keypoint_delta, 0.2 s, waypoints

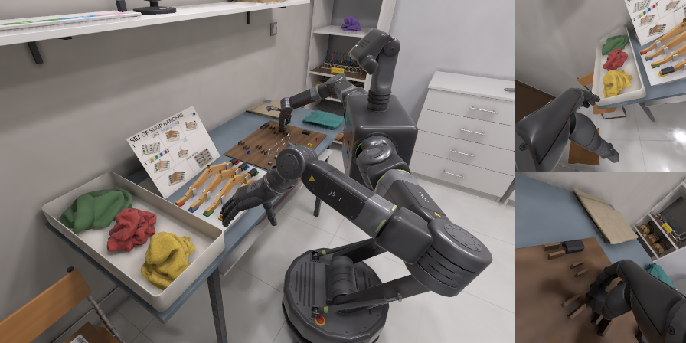R 155 783 1611, 0 100 0, 4 0 100, 24, tips 15 26 125, 24 65 125, 6 65 125, -10 40 66, -21 39 59. L -16 511 525, 0 100 0, 99 0 -17, 96, tips 15 12 123, 21 -106 124, 4 -106 125, -13 -107 122, -28 -104 102. Base. Camera 806, 0 57 82, 100 0 0

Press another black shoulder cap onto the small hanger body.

R500500501501499516499499482t502515496i499496498m500495498r500500497l500500498 L500500500500500499500500499 B500501500
